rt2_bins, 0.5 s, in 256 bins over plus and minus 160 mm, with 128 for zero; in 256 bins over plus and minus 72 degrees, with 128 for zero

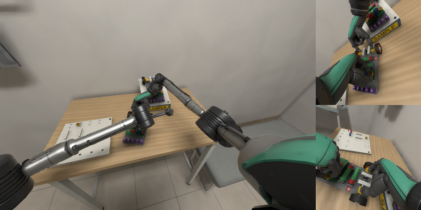R 581 -150 901, -29 17 -94, 51 86 0, 36, tips 16 11 124, 15 82 125, 6 43 75, -10 40 66, -21 39 59. L 462 -125 901, 0 -1 -100, -100 4 0, 3, tips 14 -35 124, 16 -61 124, 7 -44 69, -10 -41 61, -21 -40 55. Base. Head -24 34. Camera 117 -36 1346, 70 -33 -63, -41 -91 3

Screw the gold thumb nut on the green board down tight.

0 128 128 128 128 128 128 162 128 128 128 127 128 129 128 128 128 128 128 128 128 128 128 128 128 127 128 128 36 255 128 127 127 128 129 128 128 128 125 128 127 125 128 127 126 128 128 128 128 128
